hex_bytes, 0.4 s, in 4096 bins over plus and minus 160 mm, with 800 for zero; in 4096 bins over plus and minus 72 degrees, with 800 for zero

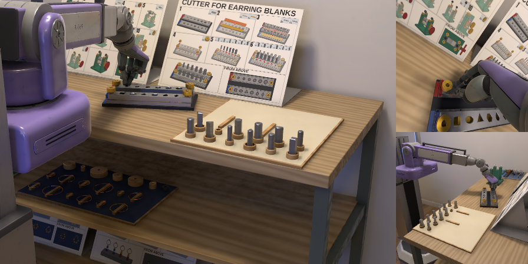R -207 569 1856, -16 99 -2, 51 10 86, 0, tips 16 43 122, 24 62 122, 7 50 123, -8 29 69, -17 31 61. Base. Camera 626, 0 37 93, 100 -1 0

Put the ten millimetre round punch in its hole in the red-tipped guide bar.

7F980281C7F680C85EFFF800800800800800800800800800800800800800800800800800800
